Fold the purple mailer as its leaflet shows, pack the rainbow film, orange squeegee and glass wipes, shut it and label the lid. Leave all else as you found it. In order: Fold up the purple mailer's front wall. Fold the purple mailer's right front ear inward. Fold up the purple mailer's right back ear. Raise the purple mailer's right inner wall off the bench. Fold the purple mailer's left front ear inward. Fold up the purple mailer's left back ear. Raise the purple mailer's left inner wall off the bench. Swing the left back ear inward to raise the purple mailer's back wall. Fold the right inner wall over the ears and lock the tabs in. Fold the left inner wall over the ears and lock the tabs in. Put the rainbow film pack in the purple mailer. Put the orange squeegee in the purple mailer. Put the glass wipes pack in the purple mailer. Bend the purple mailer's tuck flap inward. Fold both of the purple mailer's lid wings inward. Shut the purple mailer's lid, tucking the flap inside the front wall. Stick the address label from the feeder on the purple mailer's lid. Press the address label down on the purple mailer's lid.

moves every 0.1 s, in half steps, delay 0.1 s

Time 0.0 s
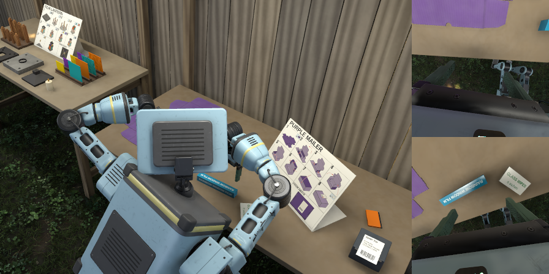C539 R540797549500600500568500426110e577755483 L451794587500600500567500426110e379747561

hold
R500496500 L500496500
R500484500e499500503 L500484500e498488501
R497468499e499492504 L497470499e497476503
R499456498e496480501 L499458498e497466503
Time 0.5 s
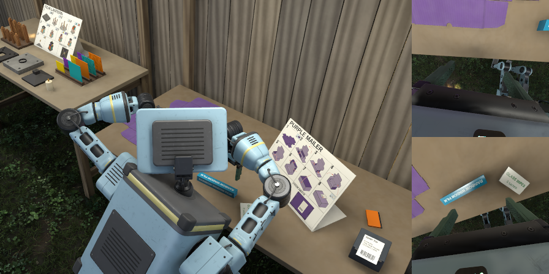C539 R540794549500600500568500426110e577755483 L451792587500600500567500426110e380746561

R500448500502500499500e492474503 L500450500e499464503
R500456500e492474503 L500456500e499466503
R500462500e494472500 L500462500e497468503
R500464500e494470500 L500464500502500499500e499468503
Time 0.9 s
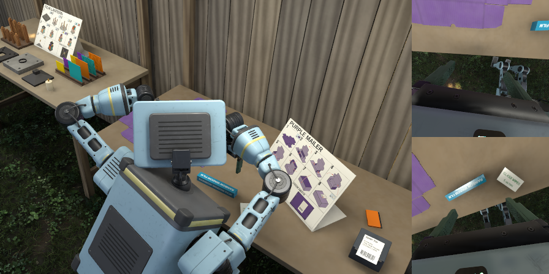C539 R540784549500600501568500426110e576749483 L451782587500600500567500426110e379738561

R500462500e492468501 L500462500e499466503
R500462500e492468501 L500462500e499464503
R501460502e492466501 L501460502e499464504
R501458502e492464501 L501458502e501464504
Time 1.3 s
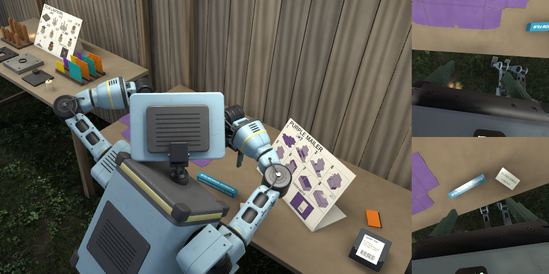C539 R540775549500600501568501426110e575743483 L451773587500600501567501426110e379731562

R500462500e494468500 L500460500e501466504
R500464500e494470500 L502464499e499466504
R500470500e496472499 L502470499498500501500e500468506
R502482499498500501500e498480501 L501480502e500474506
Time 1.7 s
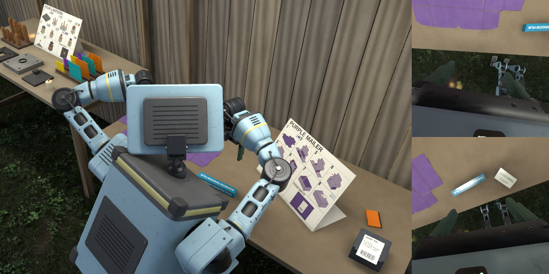C539 R540767549500600501568501426110e573735483 L451765587500600501567500426110e379723562

Re499494503 Le500490506
R501500502
hold
hold
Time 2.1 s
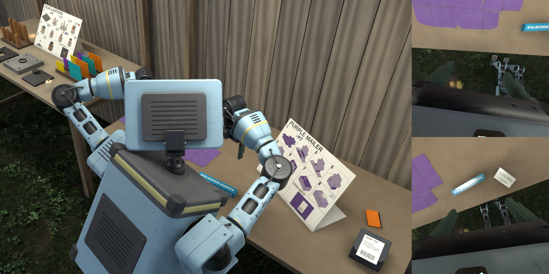C539 R540766549500600500568500426110e573733483 L451763587500600500567500426110e379720564

hold
hold
R498500501
R494502500501502504500
R486504503503504508500
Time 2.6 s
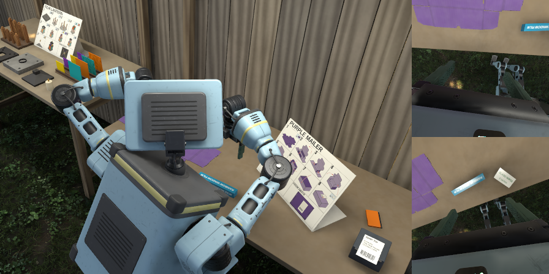C539 R540766549500600500568500426110e573733483 L451763587500600500567500426110e379720564

R480504504503504514500e504504499
R473504507502506518500e505506496
R468506506503508520500e506510498
R460506507504510524500e507508496
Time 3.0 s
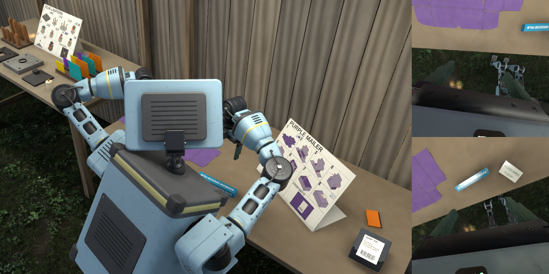C539 R536767550490600502565508424110e574734483 L451763587500600500567500426110e379720564

R454504509504512530500e509508495
R449498506501516535500e509512497
R444492508500518538500e508512497
R440490509499520540500e511518494
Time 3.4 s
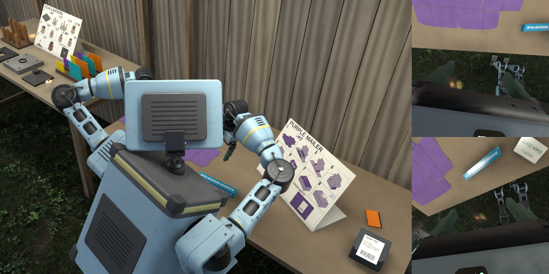C539 R526767551469595506554522419110e575737482 L451763587500600500567500426110e379720564

R437480508498522545500e513520496
R437470506496522550500e514514491 Le500496500
R437464508490524554500e514512491
R440452509489526554500e512514492
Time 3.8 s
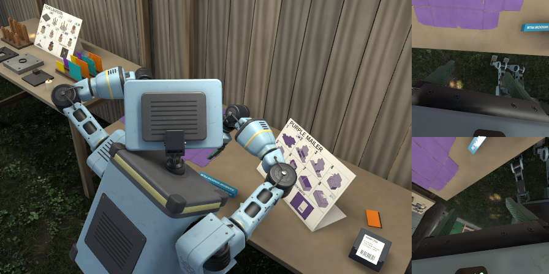C539 R512764553441580511530535411110e578740481 L451763587500600500567500426110e379720564

R444442508485528556500e512512492
R451432510482530559500e513508489
R460426511478530560500e515506487
R471422514474530561500e515506487
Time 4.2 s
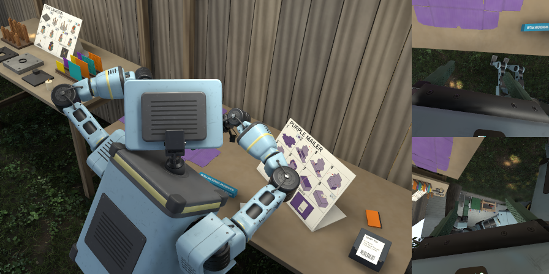C539 R500751555416551519496530405110e580742479 L451763587500600500567500426110e379720564

R480420517470532563500e515508487
R492422521466532562500e517506482
R506426525462532563500e513504487
R516434530458532563500e515504482
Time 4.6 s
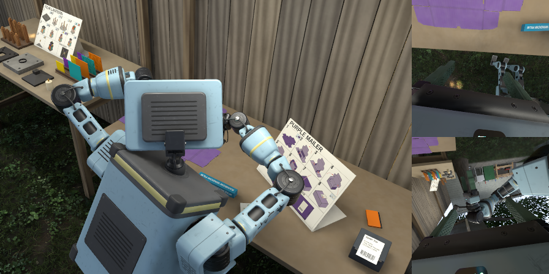C539 R495734559407515534466498406110e583743476 L451763587500600500567500426110e379720564

R530442534454534564500e515502482
R542462539449534563500e515504482
R552476542447534562500
R558494542444536561500
